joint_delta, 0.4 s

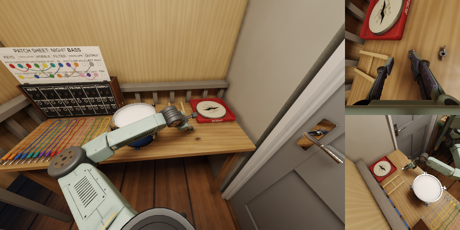R joints -45 83 83 128 115 63 8, 693 -252 57, 44 -54 -72, -87 -7 -48, 43. Torso joints 611. Head -16 39. Camera 238 -24 532, 75 -21 -63, -28 -96 0

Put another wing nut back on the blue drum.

R629631507362286612886500
